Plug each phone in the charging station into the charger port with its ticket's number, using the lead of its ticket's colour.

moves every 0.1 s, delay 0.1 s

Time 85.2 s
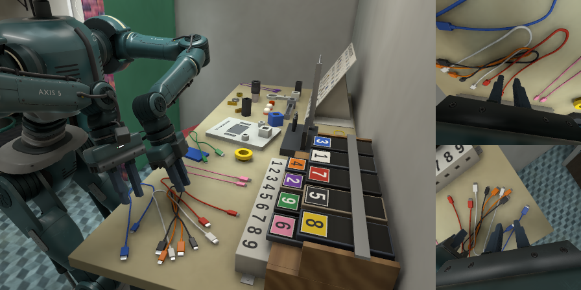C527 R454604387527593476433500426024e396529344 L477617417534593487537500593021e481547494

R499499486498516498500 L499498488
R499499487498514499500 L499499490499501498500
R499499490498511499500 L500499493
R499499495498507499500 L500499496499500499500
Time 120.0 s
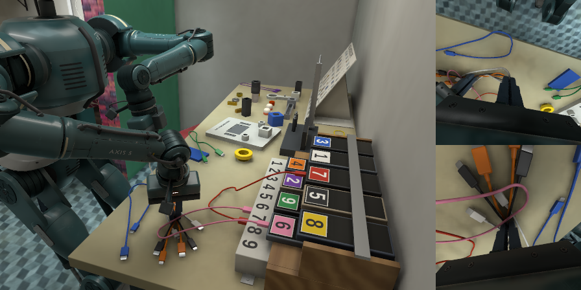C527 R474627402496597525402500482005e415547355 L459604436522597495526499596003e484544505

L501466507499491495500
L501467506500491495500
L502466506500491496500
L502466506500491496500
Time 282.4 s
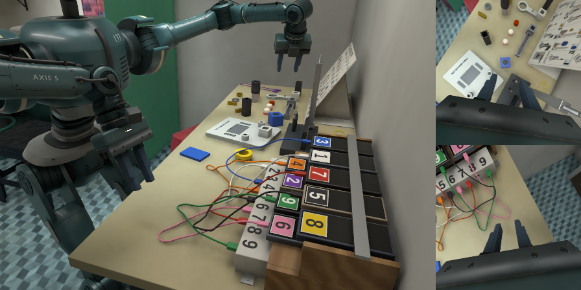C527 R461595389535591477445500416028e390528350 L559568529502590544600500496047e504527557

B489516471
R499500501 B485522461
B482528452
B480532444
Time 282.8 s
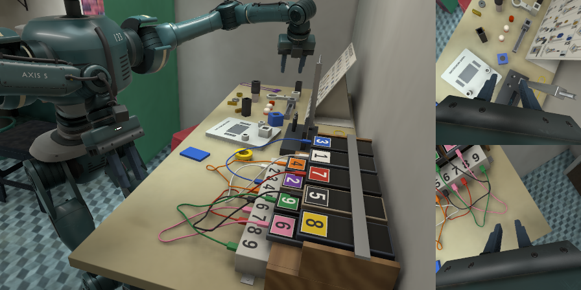C527 R455595391533591475440500420028e380528359 L561568525504590544599500490047e510527556

B478534440
B477535438
B477535438
B478534439
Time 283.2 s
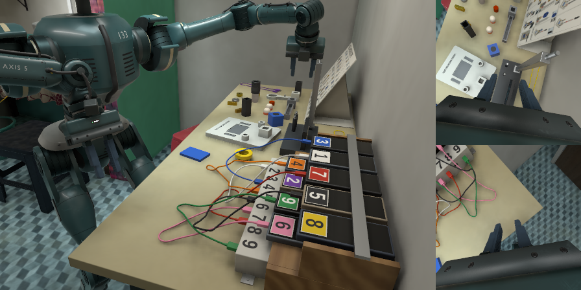C527 R437595400528591469426500433028e360528381 L568568511513590542596500471047e522527552

B480531445
B483528451
B486523460
B489516470
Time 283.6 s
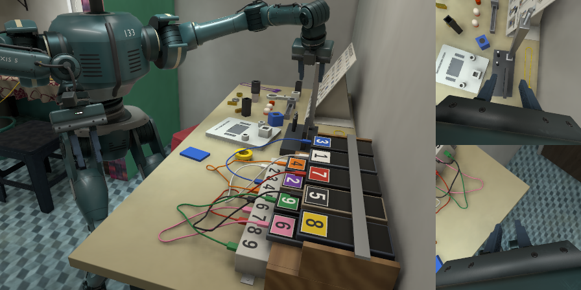C527 R425595410523591465416500445028e344528405 L572568499519590540590500457047e534527546

B493509482
B497503493
hold
hold
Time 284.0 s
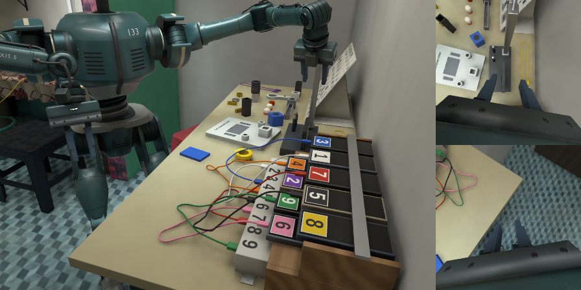C527 R420595416520591463412500452028e339528415 L573568493522590538586500449047e538527544

hold
hold
L510505499500501500500
L520511497501503499500
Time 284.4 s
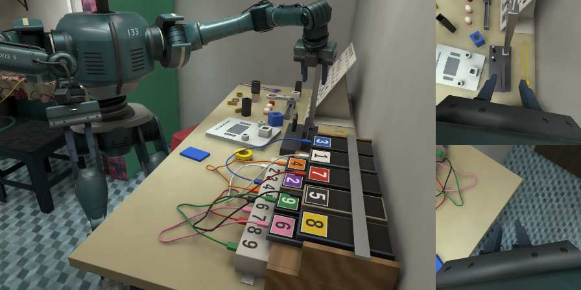C527 R420595415520591463412500452028e340528414 L573568493522590538586500450047e538527544

L528518497502505499500
L533522497502506498500
L534526497502507498500
L533529498502508498500
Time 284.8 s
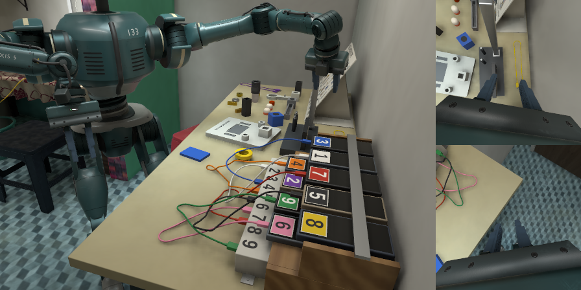C527 R420595415520591463412500452028e340528414 L584575492526589539583500444047e538529539

L529533501503509497500
L524536502503510497500
L520539503502510497500e502512497
L517539504502508497500
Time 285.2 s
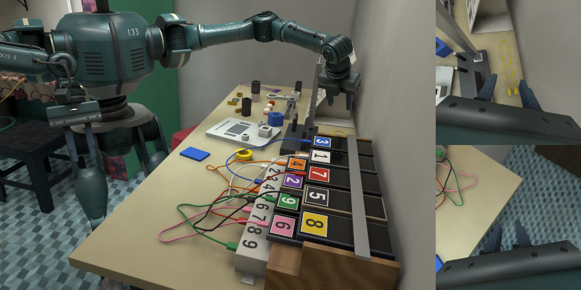C527 R420595416520591463412500452028e340528414 L596589491533586539575501434047e539534534

L513539504502507498500
L509538503501505499500e502520498
L505533502500503499500
L502526501500502499500
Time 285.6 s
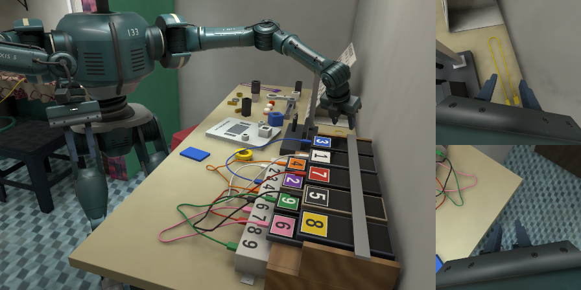C527 R420595415520591463412500452028e340528414 L602607493539584537568501427047e540541533

L501520500
L500517500
L500513500
L500509500
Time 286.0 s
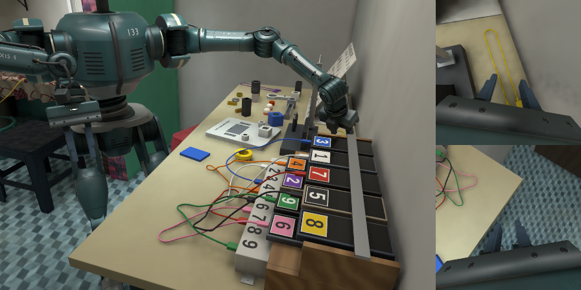C527 R420595415520591463412500452028e340528414 L603617493541584537567500425047e540546532

hold
hold
hold
L500500500
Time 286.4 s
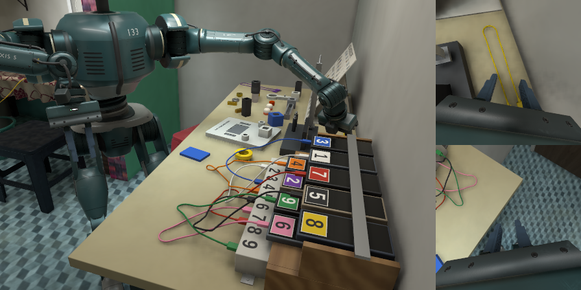C527 R420595415520591463412500452028e340528414 L603619493541584536567500425047e540547531

L500501500500500500505
L501505500
L501510500
L501513500
L500514500
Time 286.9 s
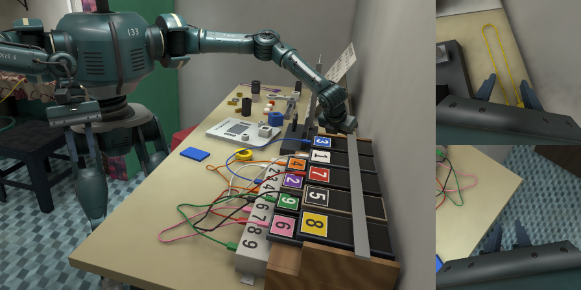C527 R420595416520591463412500452028e340528414 L603621493541584536567500425052e539548530

L500511499
L500508499
L500505500
L500504501
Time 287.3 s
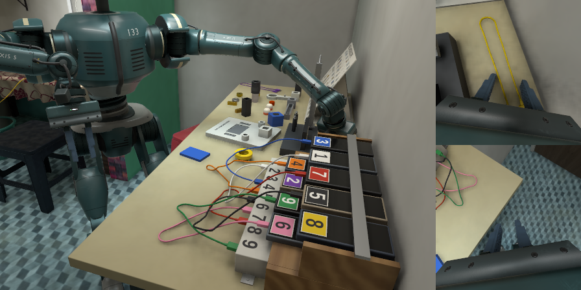C527 R420595416520591463412500452028e340528414 L603626493541584536567500425052e539550528

hold
hold
L500504500500500500460
L500504500500500500460
L500504501500500500460
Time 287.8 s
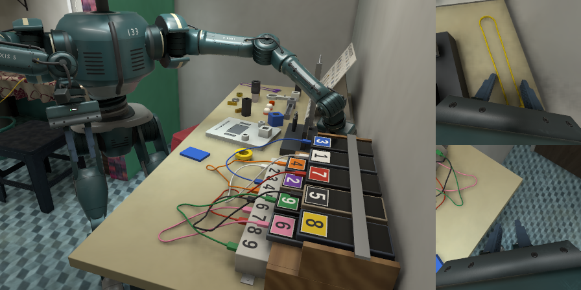C527 R420595416520591463412500452028e340528414 L603626493541584537567500425052e539551528

L501504500499500500460
L501504501499500500465
hold
hold
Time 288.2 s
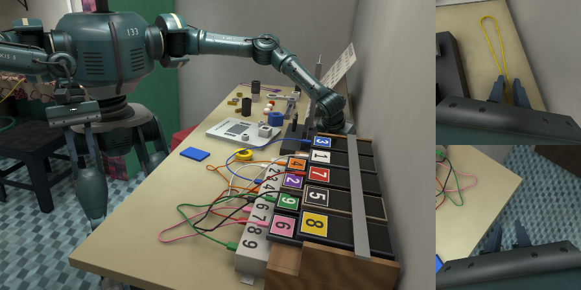C527 R420595416520591463412500452028e340528414 L603626493541584537567500426021e539551528

hold
hold
hold
hold
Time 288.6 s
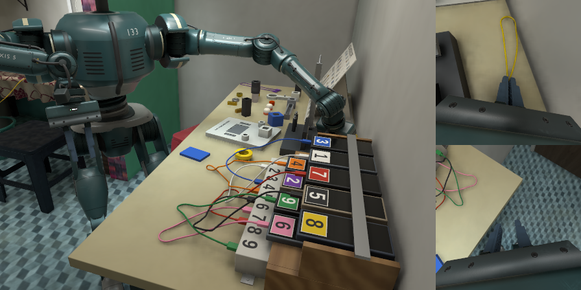C527 R420595416520591463412500452028e340528414 L603626493541584537567500426003e539551528

hold
L501499500500499500500
L500493500500497500500
L498485501500495500500
L495478501500493500500
Re500500500 L493470500499490500500e500485500
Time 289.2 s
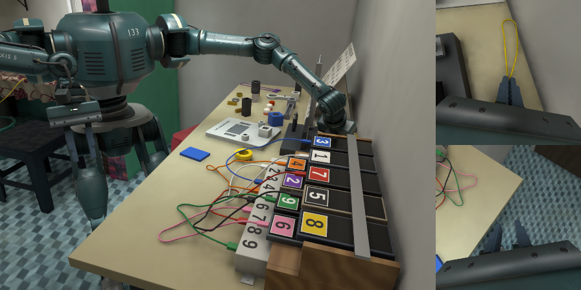C527 R420595415520591463412500452028e340528414 L603623493539584538570500428003e539550529

L491462499499488501500e500482500
L488455497499487501500e499481500
L486452495499487501500e498481499
R499500499 L484451493499488501500e498481497
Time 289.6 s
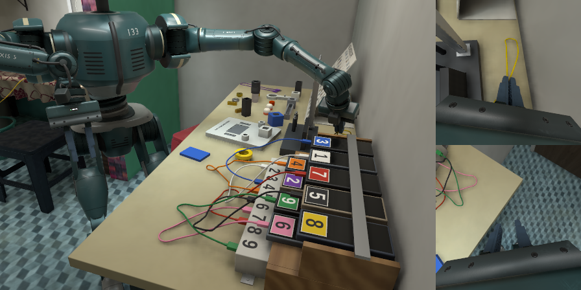C527 R420595415520591463412500452028e340528414 L599607493532585543581499441003e539542529

R499500497 L483451492498489502500e498481495
R498501496 L482452490498491502500
R498501496 L480454488498492502500
R498501495 L476456486497493501500
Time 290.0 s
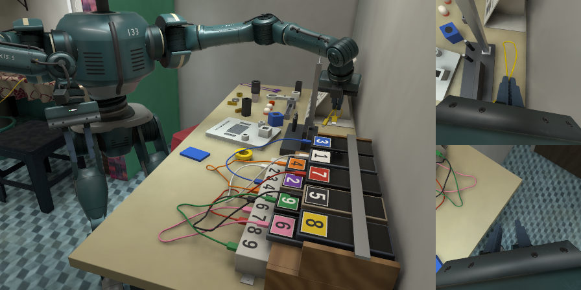C527 R419595414520591463412500452028e339528415 L591586489523586545589500455003e538534528

R498501495 L471460485497495501500
R497501494 L465465484497496502500e495482499
R497501493 L461471483497496502500e494480499
R497501493 L456478483498497501500e493479500
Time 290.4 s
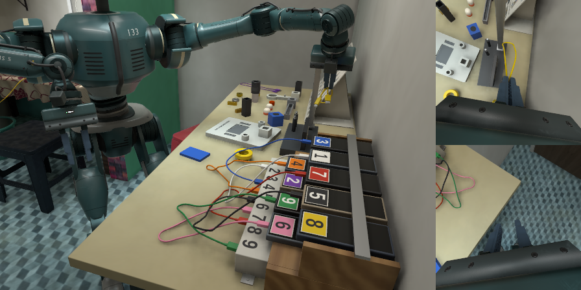C527 R418596412520591463412500452028e337529415 L579568483518589542593500462003e536527527

R497501493 L453485484498498501500e493479501
R496501493 L450490484498498502500e493482500
R496501492 L449494484498499502500e493484497
R496502491 L450498485e493487495
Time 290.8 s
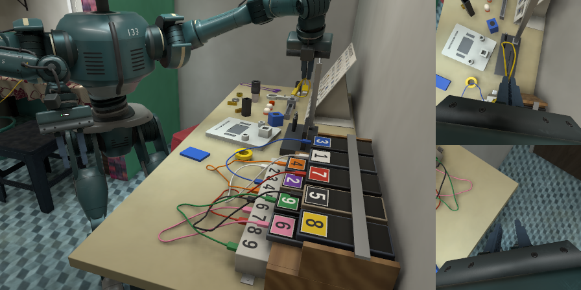C527 R417596409520591463412500452028e334530416 L558560476515590540594499466003e533518527

R496502491 L449501485499500501500e494490492
R496502491 L449502485499500501500e494492489
R496502491 L449503485499501501500e493493487
R496501491 L449503485e491493484
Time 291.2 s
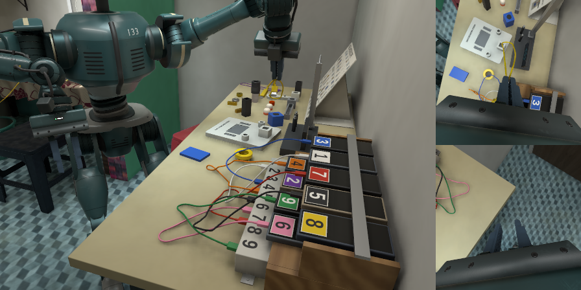C527 R415597406520591463412500452028e332531416 L539560471515591539594500466003e530513524

R496501491 L449502486499501501500e489491481
R496501491 L449500486e483483480
R496501492 L448499486500501501500e480482478
R497501492 L449497486e480487477
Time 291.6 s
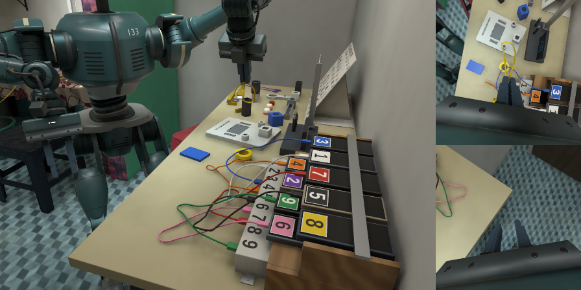C527 R414598402520591463412500452028e330532417 L517561465515591538593500464003e525508516

R497501492 L449496486e480490476
R497502493 L450494487e478490476
R497501494 L450493487e476491476
R497501494 L450492487e473492476
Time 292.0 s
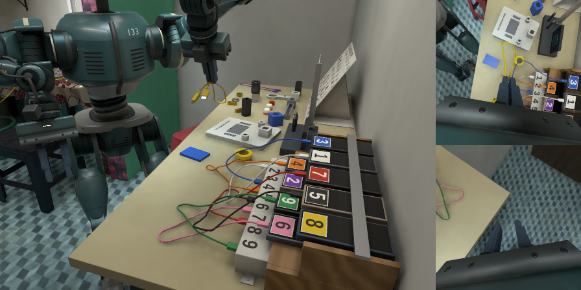C527 R412598398520591463412500452028e328532418 L492559459515591538593500463003e515502506

R497501494 L449491487e471492476
R498501495 L450490488500499500500e469493477
R498501496 L451489488e467494478
R498501496 L451488488500499501500e465495479
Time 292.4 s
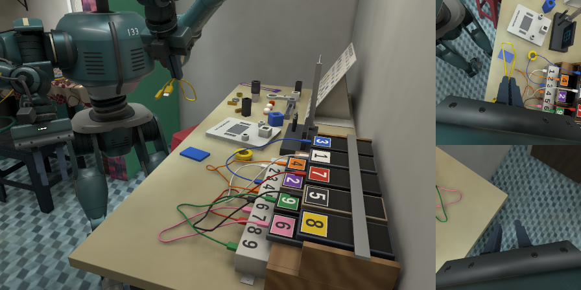C527 R411599395520591463412500452028e327533418 L470555453516591539593499464003e503499495

R498500496 L451487488501499501500e463497480
R498501496 L453487489501498500500e462499482
R499501497 L456488489e464500485
R499500498 L465490492
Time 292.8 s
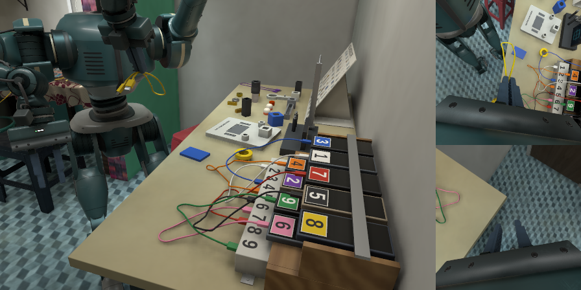C527 R410599394520591463412500452028e326533419 L449550448515590540594500466003e486497486

R499500498 L476493494
L488497497500499501500
hold
hold
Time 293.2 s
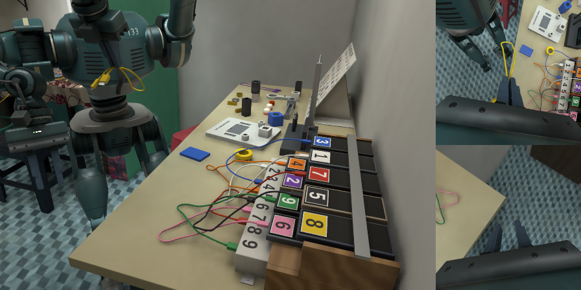C527 R409599393520591463412500452028e326533419 L437547445514590540594500467003e477498482

hold
L500500500
L500500499
hold
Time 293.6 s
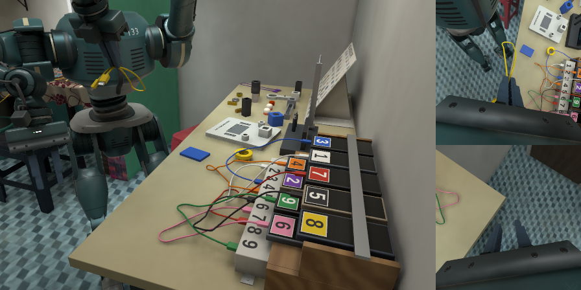C527 R410599393520591463412500452028e326533419 L437547445514591540594500467003e477498482

hold
hold
hold
B502497503
B505493509
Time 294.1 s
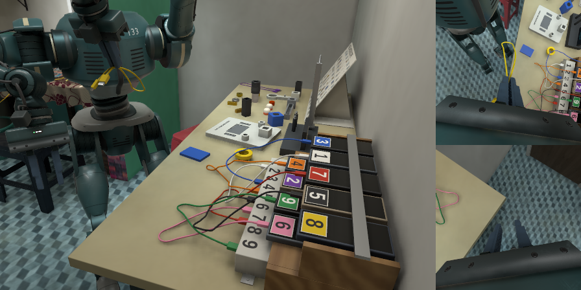C527 R410599393520591463412500452028e326533419 L437547445514591540594500467003e477498482

B508488515
B512484520
B515479526
L500500499 B518475531
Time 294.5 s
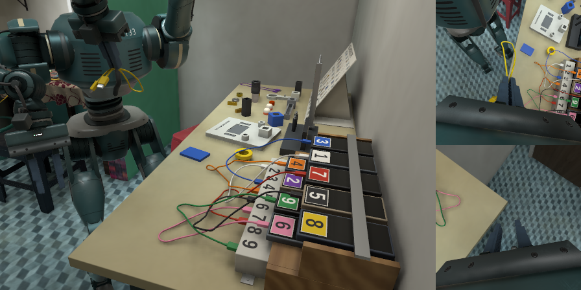C527 R412599388522591464414500449028e328533410 L438547441512591541596500471003e476498480

B520472535
B523470538
B525468541
B526466543
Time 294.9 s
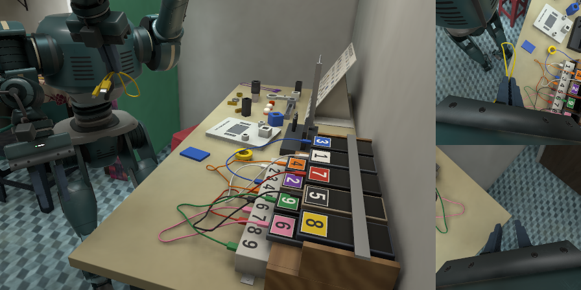C527 R421599376525591466420500440028e334533389 L440547432508591542598500481003e474498474

B526465546
B526464546
B526465545
B527465544
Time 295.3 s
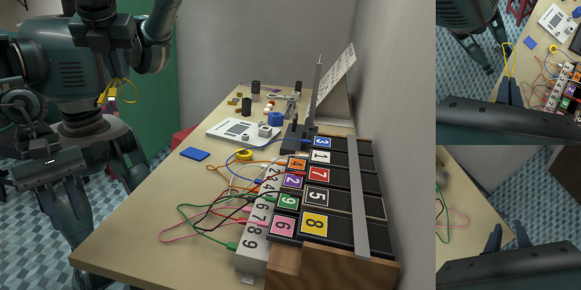C527 R433599362529591470429500430028e346533363 L445547419502591542600500494003e473498466

B525467542
B523469540
B521472537
B519475532
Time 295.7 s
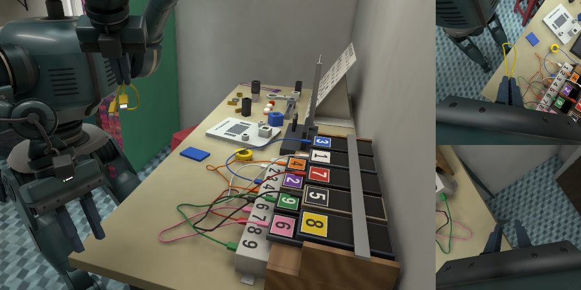C527 R447599350533591474439500421028e360533340 L452547408496591542600500507003e473498458

B516478527
B513482522
B509487517
B506492511
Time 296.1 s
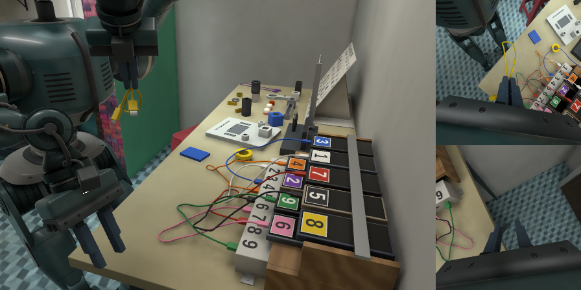C527 R457599342535591477446500416028e371533325 L457547401493591542599500516003e474498453

B503496505
hold
hold
hold
